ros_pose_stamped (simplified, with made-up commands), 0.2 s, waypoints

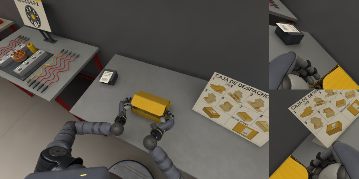R 549 -78 926, 85 40 -33, 42 -91 1, 1, tips 16 40 124, 22 56 126, 4 55 124, -13 64 121, -28 53 109. L 536 141 929, 85 -40 -35, -43 -90 0, 9, tips 15 -37 124, 22 -62 126, 4 -59 123, -13 -68 121, -27 -59 109. Base. Camera 191 -113 1702, 47 31 -83, 44 -89 -8
right_pose: {position: {x: 0.5489, y: -0.0784, z: 0.9260}, orientation: {x: -0.797, y: -0.178, z: -0.564, w: 0.123}}
right_gripper: {position: 0.0006}
right_thumb: {thumb_x: 0.0163, thumb_y: 0.0400, thumb_z: 0.1239}
right_index: {index_x: 0.0218, index_y: 0.0557, index_z: 0.1262}
right_middle: {middle_x: 0.0040, middle_y: 0.0555, middle_z: 0.1236}
right_ring: {ring_x: -0.0128, ring_y: 0.0639, ring_z: 0.1208}
right_little: {little_x: -0.0279, little_y: 0.0528, little_z: 0.1094}
left_pose: {position: {x: 0.5357, y: 0.1409, z: 0.9289}, orientation: {x: 0.800, y: -0.179, z: 0.558, w: 0.125}}
left_gripper: {position: 0.0093}
left_thumb: {thumb_x: 0.0145, thumb_y: -0.0365, thumb_z: 0.1239}
left_index: {index_x: 0.0217, index_y: -0.0623, index_z: 0.1261}
left_middle: {middle_x: 0.0038, middle_y: -0.0594, middle_z: 0.1233}
left_ring: {ring_x: -0.0127, ring_y: -0.0682, ring_z: 0.1207}
left_little: {little_x: -0.0272, little_y: -0.0586, little_z: 0.1094}
base: {forward: 0.0000, left: 0.0000, turn_left: 0.000}

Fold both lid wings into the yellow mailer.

right_pose: {position: {x: 0.5478, y: -0.0768, z: 0.9251}, orientation: {x: -0.799, y: -0.180, z: -0.559, w: 0.127}}
right_gripper: {position: 0.0000}
right_thumb: {thumb_x: 0.0180, thumb_y: 0.0522, thumb_z: 0.1196}
right_index: {index_x: 0.0200, index_y: 0.0400, index_z: 0.1196}
right_middle: {middle_x: 0.0040, middle_y: 0.0552, middle_z: 0.1235}
right_ring: {ring_x: -0.0128, ring_y: 0.0637, ring_z: 0.1208}
right_little: {little_x: -0.0278, little_y: 0.0528, little_z: 0.1095}
left_pose: {position: {x: 0.5034, y: 0.1567, z: 0.9334}, orientation: {x: 0.803, y: -0.204, z: 0.544, w: 0.134}}
left_gripper: {position: 0.0213}
left_thumb: {thumb_x: 0.0146, thumb_y: -0.0301, thumb_z: 0.1239}
left_index: {index_x: 0.0207, index_y: -0.0662, index_z: 0.1250}
left_middle: {middle_x: 0.0038, middle_y: -0.0662, middle_z: 0.1244}
left_ring: {ring_x: -0.0127, ring_y: -0.0702, ring_z: 0.1217}
left_little: {little_x: -0.0272, little_y: -0.0649, little_z: 0.1094}
base: {forward: 0.0000, left: 0.0000, turn_left: 0.001}
